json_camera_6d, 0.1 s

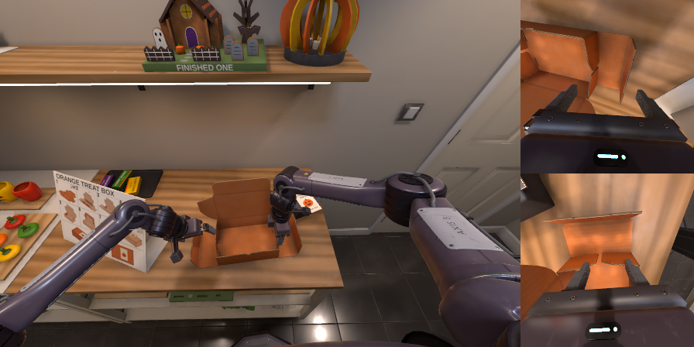R 67 232 758, -3 71 70, 14 69 -71, 65. L -228 225 713, 20 44 88, -96 26 9, 110. Base. Head -7 46. Camera 785, 0 -70 -72
{"right": {"position": [0.067, 0.232, 0.758], "rotation": [0.990, -0.080, 0.117, 0.140, 0.695, -0.706], "gripper": 0.065}, "left": {"position": [-0.228, 0.225, 0.713], "rotation": [0.187, 0.860, -0.476, -0.963, 0.257, 0.086], "gripper": 0.110}, "base": [0.000, 0.000, 0.000], "head": [-0.122, 0.800]}

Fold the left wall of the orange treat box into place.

{"right": {"position": [0.068, 0.237, 0.764], "rotation": [0.990, -0.081, 0.115, 0.139, 0.692, -0.708], "gripper": 0.066}, "left": {"position": [-0.227, 0.224, 0.715], "rotation": [0.187, 0.859, -0.477, -0.963, 0.257, 0.086], "gripper": 0.110}, "base": [0.000, 0.000, 0.000], "head": [-0.122, 0.800]}
